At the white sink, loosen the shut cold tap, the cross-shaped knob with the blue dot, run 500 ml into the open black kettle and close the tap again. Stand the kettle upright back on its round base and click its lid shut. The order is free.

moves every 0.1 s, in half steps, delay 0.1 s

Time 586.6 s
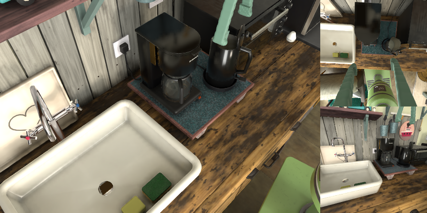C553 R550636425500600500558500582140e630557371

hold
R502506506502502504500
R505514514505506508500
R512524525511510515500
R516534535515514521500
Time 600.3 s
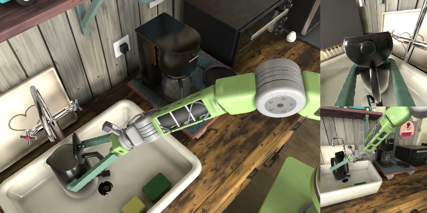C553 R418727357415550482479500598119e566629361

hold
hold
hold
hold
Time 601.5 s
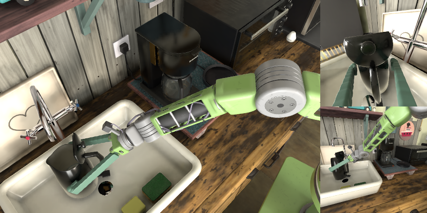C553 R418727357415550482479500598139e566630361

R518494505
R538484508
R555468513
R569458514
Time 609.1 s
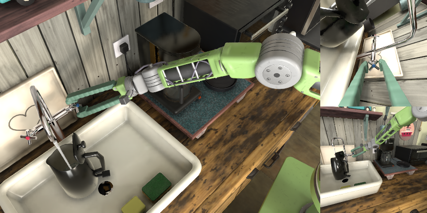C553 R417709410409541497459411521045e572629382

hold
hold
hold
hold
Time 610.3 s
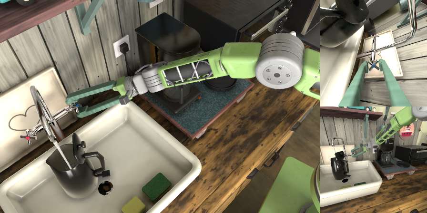C553 R417709410409541497459411521045e572629382

hold
hold
hold
hold
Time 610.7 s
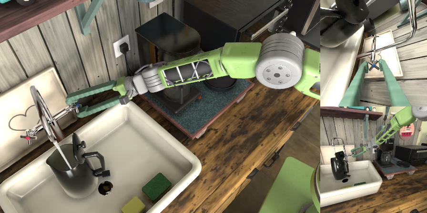C553 R417709410409541497459411521045e572629382

hold
hold
hold
hold
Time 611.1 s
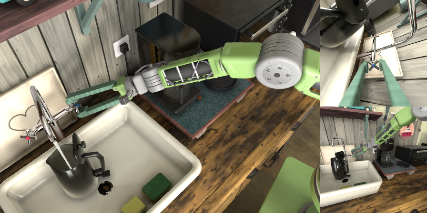C553 R417709410409541497459411521045e572629382

hold
hold
hold
hold
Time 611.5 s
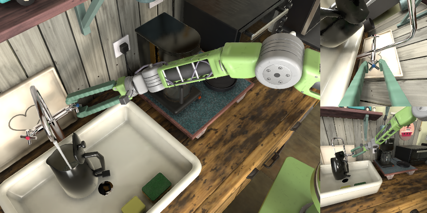C553 R417709410409541497459411521045e572629382

hold
hold
hold
hold
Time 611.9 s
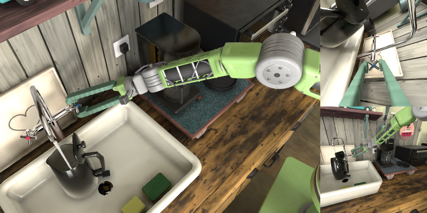C553 R417709410409541497459411521045e572629382

hold
hold
hold
hold
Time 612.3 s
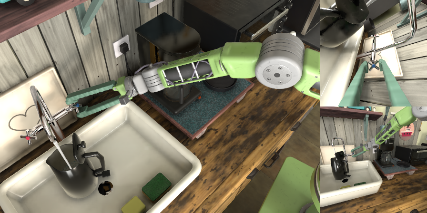C553 R417709410409541497459411521045e572629382

hold
hold
hold
hold
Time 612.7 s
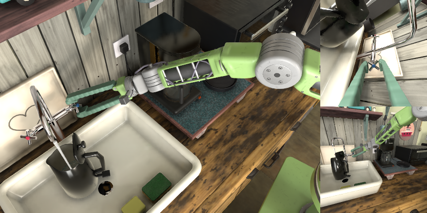C553 R417709410409541497459411521045e572629382

hold
hold
hold
hold
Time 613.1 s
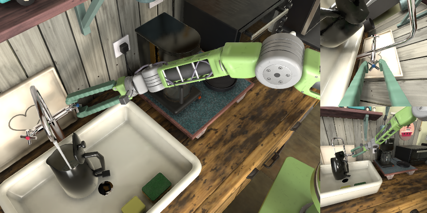C553 R417709410409541497459411521045e572629382

hold
hold
hold
hold
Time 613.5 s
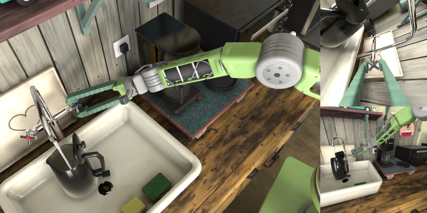C553 R417709410409541497459411521045e572628382

hold
hold
hold
hold
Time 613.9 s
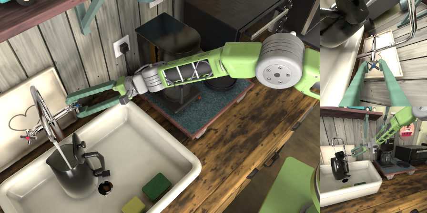C553 R417709410409541497459411521044e572628382

hold
hold
hold
hold
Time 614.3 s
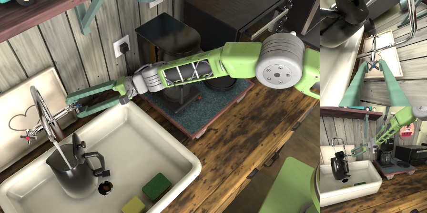C553 R417709410409541497459411521044e572628382

hold
hold
hold
hold
